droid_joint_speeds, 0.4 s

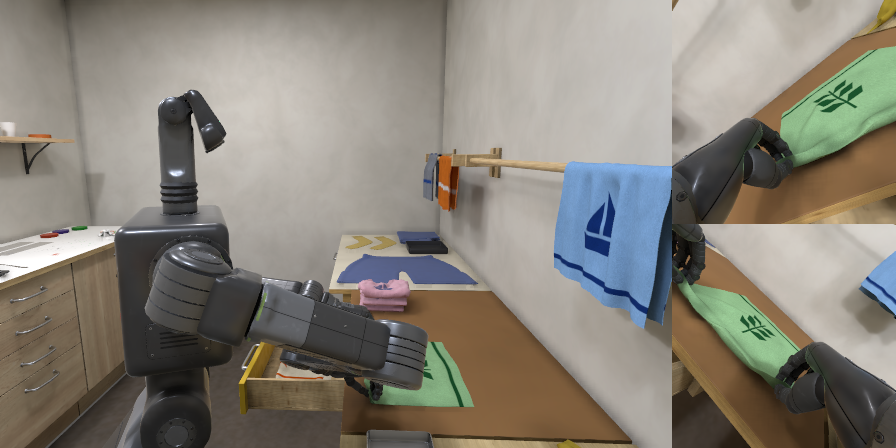R joints 69 9 -118 112 4 -101 119, 387 20 824, 37 -1 -93, 93 -3 37, 0, tips 16 42 122, 22 57 125, 4 57 125, -12 53 122, -28 54 109. L joints 9 52 -29 107 23 -30 30, 488 273 824, 37 -11 -92, -89 26 -38, 0, tips 16 -43 122, 21 -57 125, 4 -57 125, -13 -51 121, -27 -54 109. Torso joints 322. Base. Camera 43 -794 1390, 31 94 -18, 95 -31 -1

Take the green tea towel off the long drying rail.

[0.00, 0.00, 0.00, 0.00, 0.00, -0.01, 0.00, 1.00, 0.000, 0.000, 0.000, 0.000, 0.000, 0.000, 0.000, 0.000, 0.000, 0.000, 0.000, 0.000, 0.000, 0.000, 0.000, 0.01, 0.01, -0.01, 0.00, 0.02, -0.01, 0.00, 1.00, 0.000, 0.000, 0.000, 0.000, 0.000, 0.000, 0.000, 0.000, 0.000, 0.000, 0.000, 0.000, 0.000, 0.000, 0.000, 0.000, 0.000, 0.000, 0.000]
